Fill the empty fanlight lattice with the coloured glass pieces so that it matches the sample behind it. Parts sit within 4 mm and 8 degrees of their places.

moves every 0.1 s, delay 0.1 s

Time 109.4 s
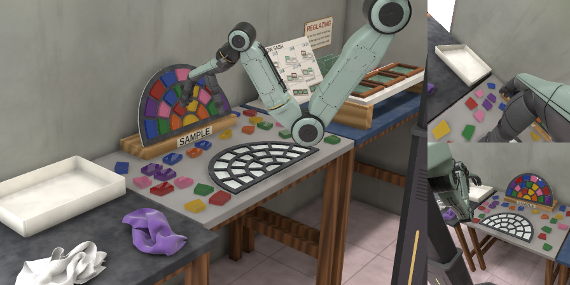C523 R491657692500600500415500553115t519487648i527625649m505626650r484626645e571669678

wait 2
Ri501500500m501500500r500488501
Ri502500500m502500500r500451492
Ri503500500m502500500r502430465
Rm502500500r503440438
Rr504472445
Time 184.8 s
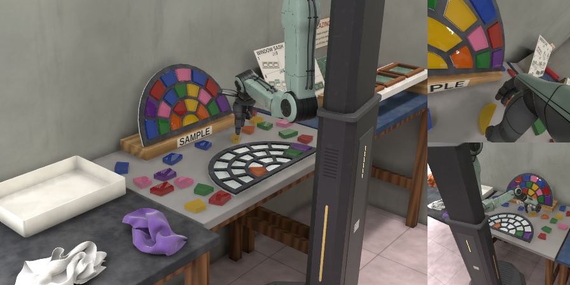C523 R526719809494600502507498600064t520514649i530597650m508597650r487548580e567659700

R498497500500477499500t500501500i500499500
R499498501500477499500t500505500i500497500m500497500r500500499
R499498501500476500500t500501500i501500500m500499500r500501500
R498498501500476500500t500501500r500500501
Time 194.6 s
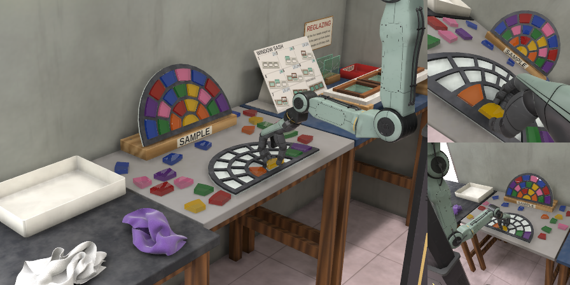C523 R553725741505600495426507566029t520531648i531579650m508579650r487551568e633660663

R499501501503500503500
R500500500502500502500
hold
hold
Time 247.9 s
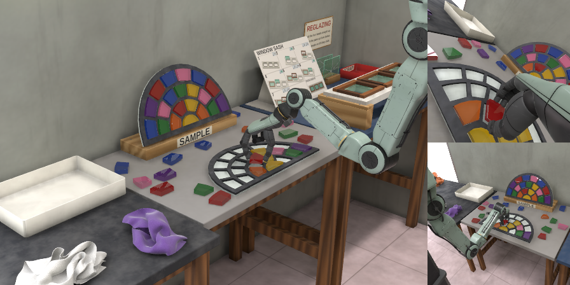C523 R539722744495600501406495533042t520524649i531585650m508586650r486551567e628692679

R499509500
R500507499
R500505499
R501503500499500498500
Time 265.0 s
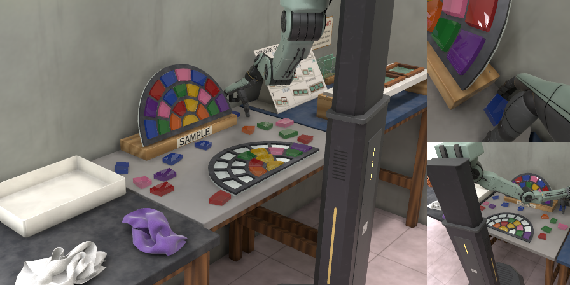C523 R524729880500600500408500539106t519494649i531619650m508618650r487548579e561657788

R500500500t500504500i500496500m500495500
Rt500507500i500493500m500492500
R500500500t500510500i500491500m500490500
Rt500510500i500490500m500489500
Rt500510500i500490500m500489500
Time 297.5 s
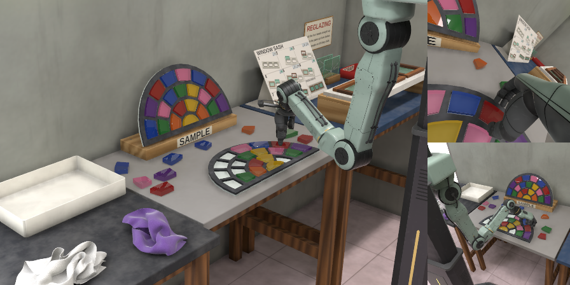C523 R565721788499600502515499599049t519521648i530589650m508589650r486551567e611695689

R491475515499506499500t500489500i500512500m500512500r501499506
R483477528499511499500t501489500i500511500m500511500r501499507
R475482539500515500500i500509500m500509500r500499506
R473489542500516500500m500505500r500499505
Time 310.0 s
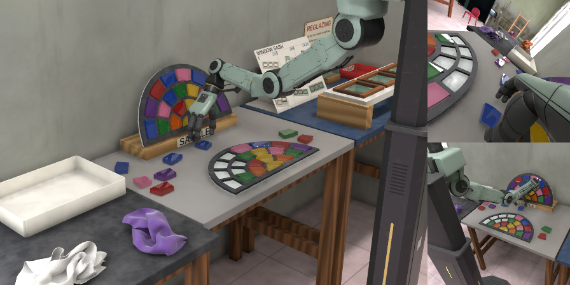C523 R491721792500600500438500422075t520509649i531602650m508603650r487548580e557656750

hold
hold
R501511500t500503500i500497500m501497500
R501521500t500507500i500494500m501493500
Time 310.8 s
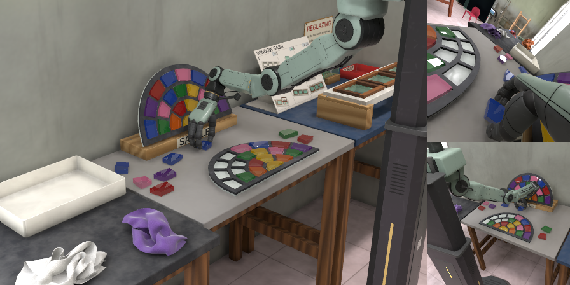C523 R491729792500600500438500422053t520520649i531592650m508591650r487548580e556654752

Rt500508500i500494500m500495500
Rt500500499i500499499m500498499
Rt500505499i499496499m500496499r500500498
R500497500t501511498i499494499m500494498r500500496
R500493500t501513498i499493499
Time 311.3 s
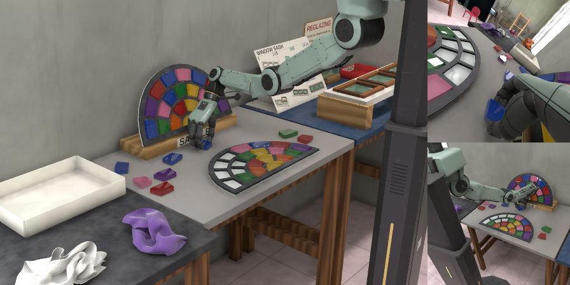C523 R491729792500600500437500422045t520523649i531587650m508587650r487548580e556654752

R500485500t501515497i499492498m499492498r500500496
R501479499500501500500r500500497
R503478496500503500500r500500497
R506479492499506500500m500493498r500501497
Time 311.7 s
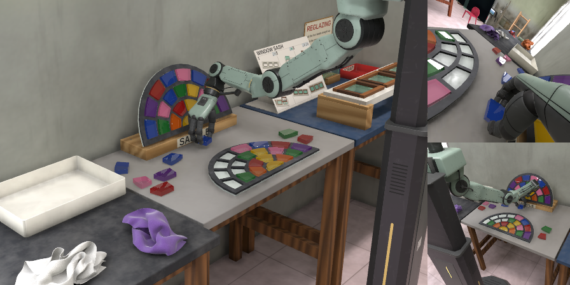C523 R491723792500600500437500422043t520524649i530586650m508585650r487548574e557656750

R509482489499508500500
R511487486500511500500i500492499r500501497
R512490484499513500500
R513491483499513500500r500501497
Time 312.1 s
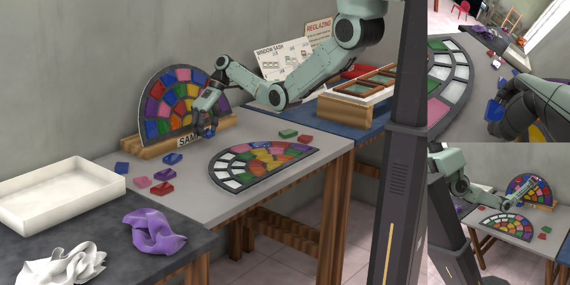C523 R494715788500600500428500431043t520524648i531585650m508585650r487549571e563667743

R514493482499514500500
R516495479499516501500
R518496476499518501500r500502499
R519496475499519500500
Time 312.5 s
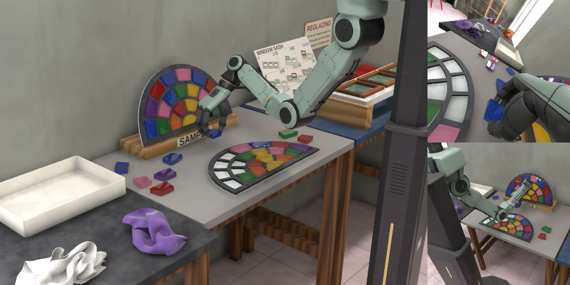C523 R501712779499600500414499449043t520524648i531585650m508585650r487550568e572679732

R520498473499520500500
R522501471499522501500
R523503469499523501500
R523505468500524501500
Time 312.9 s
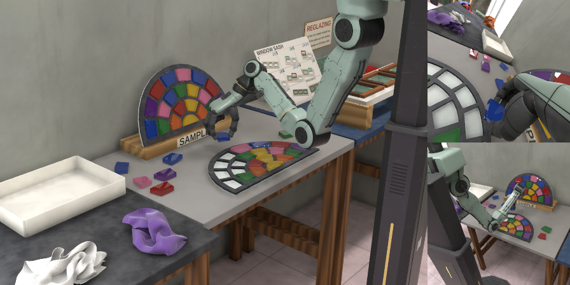C523 R511711766497600499401497483043t520524648i531585650m508585650r487552568e588692709

R523508468500524501500
R522511471500521501500
R519515476500518500500
R513517483500513500500
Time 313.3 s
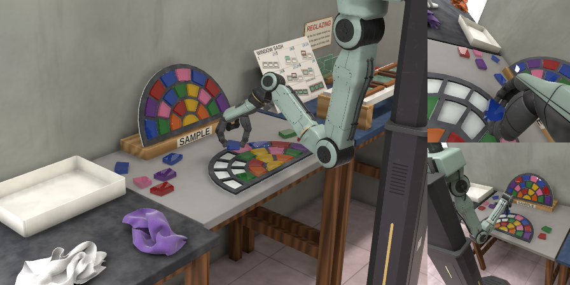C523 R519714753495600501401495515043t520524648i531585650m508585650r487552568e599696692

R508516490500508500500
R503512495
R501507498500501500500
hold
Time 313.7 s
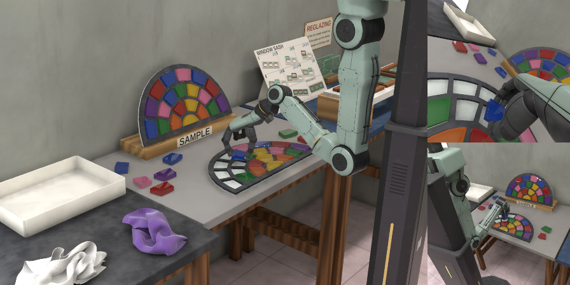C523 R523721748495600501404495528043t520524648i531585650m508585650r487552568e607696682

hold
R499506501499500500500
R499512501
R499510500
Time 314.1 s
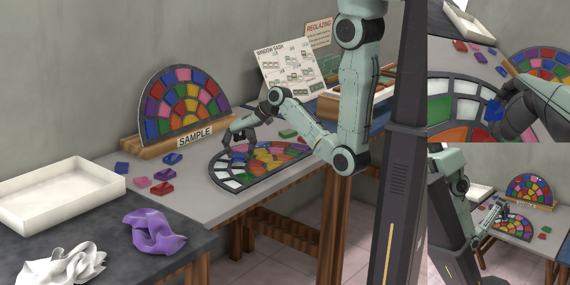C523 R523723748495600501404495529043t520524648i531585650m508585650r487552568e608696681

R500506499
R501502499499500499500
R502501499499500497500
R502500500
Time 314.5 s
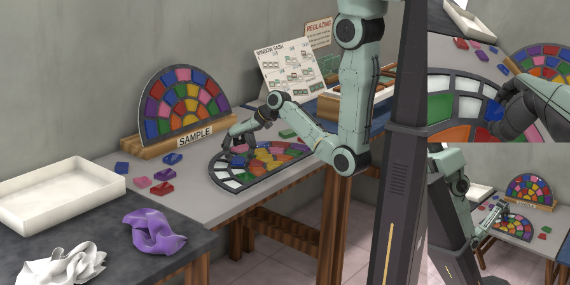C523 R523726748496600500404496529042t520524648i531585650m508586650r487552568e608696681

hold
hold
R502501500t501510499i499494499m500494499
R502502500t500503500i500498500m500498500
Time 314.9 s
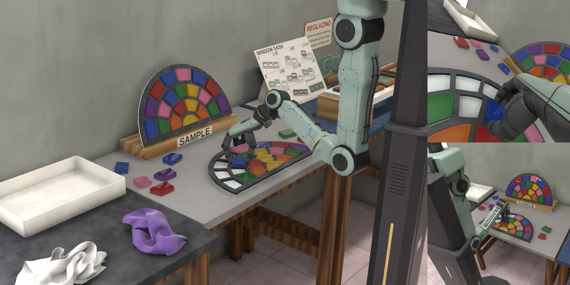C523 R523726748498600500404498529042t520525648i531586650m508586650r487552568e607696681

Rt500499500i500501500m500500499
Rm500500499
R501497499t500498500m500500499
R501491499t500497500i500500499
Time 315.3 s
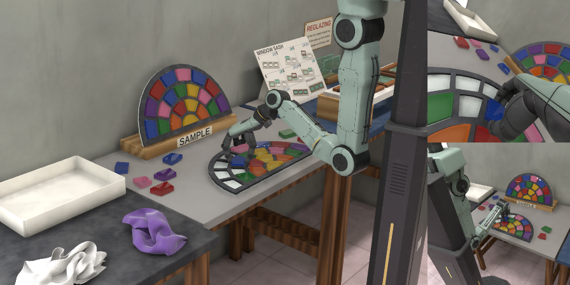C523 R523726748498600500404498529044t520525648i531588651m508588650r487552568e607696682

R501486500500500500500t500495500i500502500m500502500
R499483500t500492500i500508500m500507500r500498503
R492480497500498500500i500509500m500508500r500497507
R484479492500495499500t500496500i499506500r500497508
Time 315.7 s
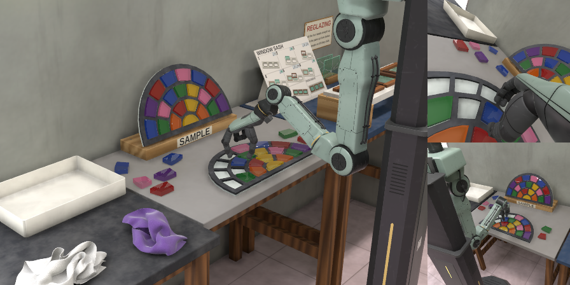C523 R524721748498600500404498529052t520520648i531591650m508591650r487552568e606696683

R471480487500490499500r500498507
R459484481499487500500r500499505
R451488477499484500500
R447491476500483500500r500500502
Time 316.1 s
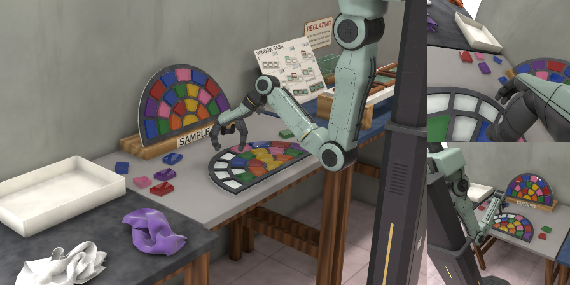C523 R511712742499600500401499516062t520516648i530597650m508596650r487548577e598696691

R445494475500482500500
R444497474500482501500
R444499474499482501500
R445501475499482501500
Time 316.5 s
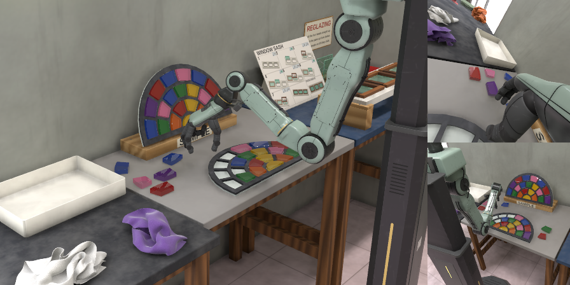C523 R487710732500600500401500489062t520516648i530597650m508596650r487548579e581693700

R445503475500483501500
R445506475500483501500
R448508476500483501500
R452510477500484502500
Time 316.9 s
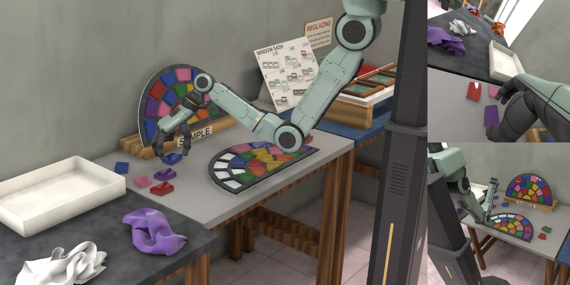C523 R463711721501600500407501463062t520516648i530597650m508596650r487548579e561685704

R458513481500487502500
R466515485500490501500
R476515490500493501500
R486514494500496502500
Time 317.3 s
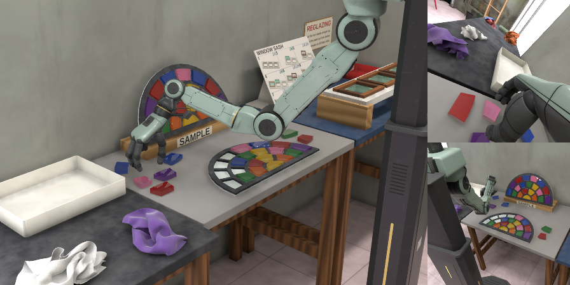C523 R444716713502600500417502444062t520516648i530597650m508596650r487548579e545675706

R494510497499498502500
R499506500
R500503501500500501500
hold
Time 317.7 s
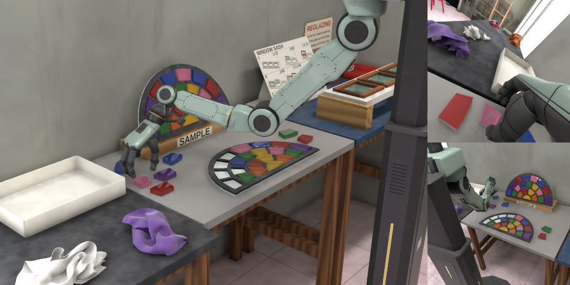C523 R440721711500600500420500441062t520516648i530597650m508596650r487548579e542672706

R500501500
hold
hold
R501509500
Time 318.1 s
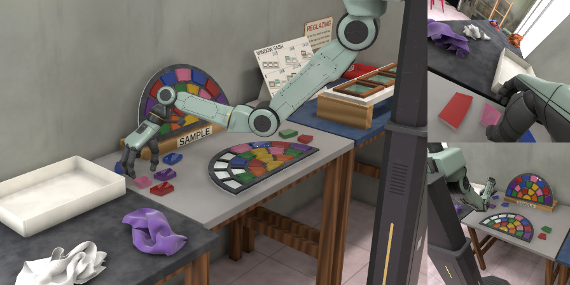C523 R440721711500600500420500441062t520516648i530597650m508596650r487548579e542673706

R501520500
R500521500
R500513500
R500506500
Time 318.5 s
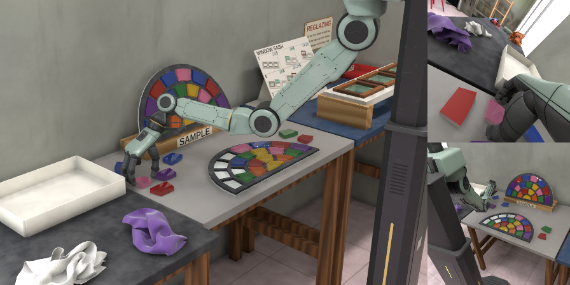C523 R440729711500600500420500441062t520516648i530597650m508596650r487548579e543673706

hold
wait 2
Rt500501500m500499500
Rt500505500i500496499m500496500
Rt500508500i500492499m500492500
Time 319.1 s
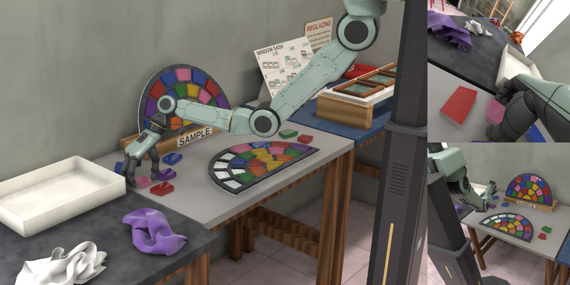C523 R440729711500600500420500441061t520516648i530597650m508596650r487548579e543673706

Rt500510500i500490500m500490500
Rt500506500m500498500
Rt500502500i500500501m500499499
Rt500506499i500499499m500498499r500501497
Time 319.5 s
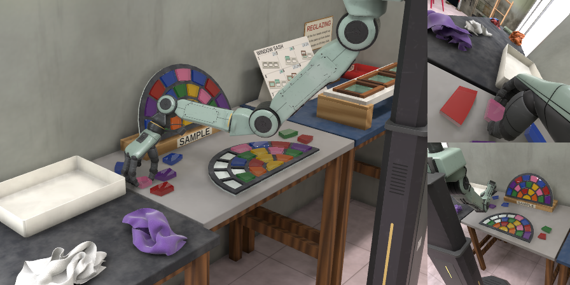C523 R440729711500600500420500441046t520524648i530588650m508589650r487548579e543673706

Rt501512498i500496499m499495499r500500496
Rt501511498
R500497500t501512498i499493499m500492499r500500497
R500493500t500512498r500500497
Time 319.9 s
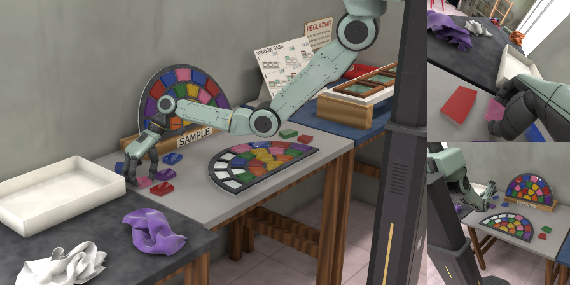C523 R440729711500600500420500441043t520526648i531588650m508588650r487548576e543673706

R500487500i499492499m500492498r500500497
R501481500i500493499r500501497
R506476502500501500500r500501497
R514475504500502500500
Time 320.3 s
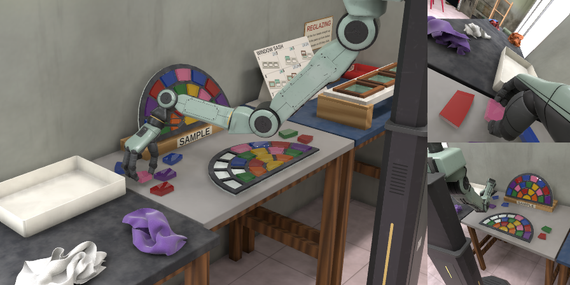C523 R440722711500600500419500441043t520525648i531587650m508587650r487549572e543673706

R526479507500504500500t501513498r500501497
R537483510500506500500
R545487512499508500500
R550490514499509500500r500502499
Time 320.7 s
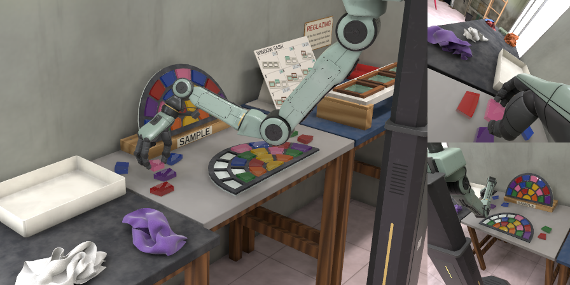C523 R453714714498600500415499447043t520525648i531587650m508587650r487550568e552680705

R554493516499509500500
R559496517499509500500
R563498517499510500500
R565501517500511499500
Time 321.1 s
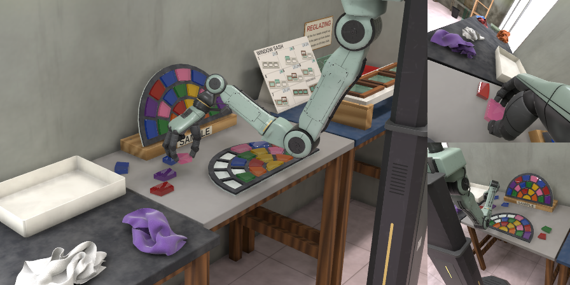C523 R482710722496600499408496462043t520525648i531587650m508587650r487552568e578692700

R565504518500511499500
R564508518499510500500
R561512517499510500500
R551515514500509499500
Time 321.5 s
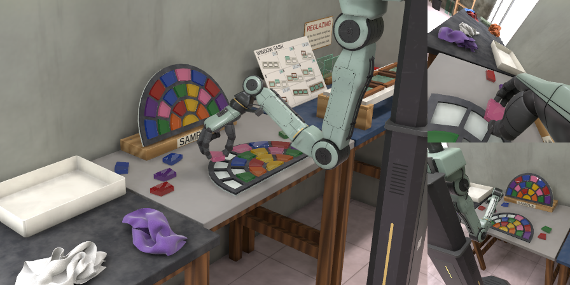C523 R507713728494600499403494475043t520525648i531587650m508587650r487552568e594696693

R539517510500506499500
R524516507501504499500
R513514504
R505510502
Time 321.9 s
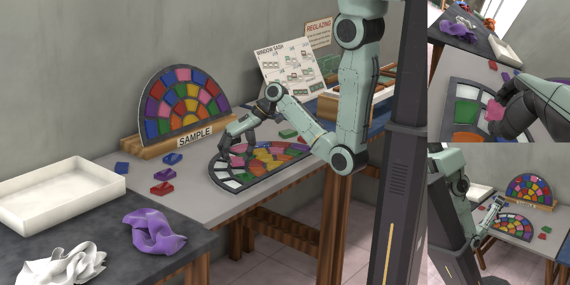C523 R521719732494600499401494484043t520525648i531587650m508587650r487552568e606696683

R502506501500500499500
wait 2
R500500500
hold
R500501500
